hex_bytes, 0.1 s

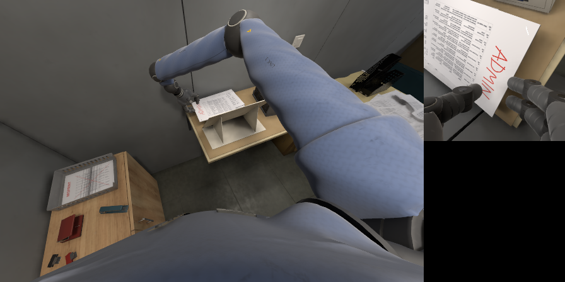R -124 694 764, 37 86 36, -65 51 -56, 36, tips 0 -30 177, 15 28 178, -15 29 178. Base. Head -5 56. Camera 1729, 0 83 55, 100 0 0

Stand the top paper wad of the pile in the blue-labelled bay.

7D88AB8698807DF7B8C438008008008008008008008008008007FE7FC800800
